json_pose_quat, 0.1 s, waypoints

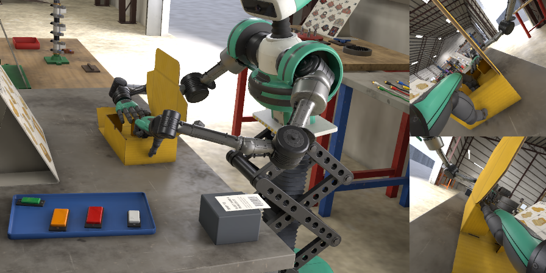R 507 -99 10, -14 56 -82, 12 83 55, 27, tips 50 106 74, 27 143 97, 4 153 102, -17 145 97, -39 121 88. L 537 126 53, 6 -44 -90, -2 90 -44, 46, tips 15 -15 124, 23 -76 125, 7 -75 124, -10 -42 54, -22 -40 56. Base. Camera 1020 1711 688, -36 -87 -34, -93 35 9
{"right": {"position": [0.507, -0.099, 0.010], "rotation": [0.087, -0.038, -0.952, -0.290], "gripper": 0.027, "thumb": [0.050, 0.106, 0.074], "index": [0.027, 0.143, 0.097], "middle": [0.004, 0.153, 0.102], "ring": [-0.017, 0.145, 0.097], "little": [-0.039, 0.121, 0.088]}, "left": {"position": [0.537, 0.126, 0.053], "rotation": [0.028, -0.015, 0.974, -0.226], "gripper": 0.046, "thumb": [0.015, -0.015, 0.124], "index": [0.023, -0.076, 0.125], "middle": [0.007, -0.075, 0.124], "ring": [-0.010, -0.042, 0.054], "little": [-0.022, -0.040, 0.056]}, "base": [0.000, 0.000, 0.000]}

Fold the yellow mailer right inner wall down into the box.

{"right": {"position": [0.508, -0.098, -0.005], "rotation": [0.088, -0.035, -0.954, -0.285], "gripper": 0.032, "thumb": [0.055, 0.101, 0.078], "ring": [-0.017, 0.144, 0.098], "little": [-0.040, 0.122, 0.086]}, "left": {"position": [0.536, 0.118, 0.032], "rotation": [0.006, -0.012, 0.975, -0.220], "gripper": 0.047, "thumb": [0.015, -0.016, 0.124], "index": [0.023, -0.077, 0.125], "middle": [0.007, -0.077, 0.125], "ring": [-0.010, -0.041, 0.071], "little": [-0.022, -0.041, 0.057]}, "base": [0.000, 0.000, -0.001]}
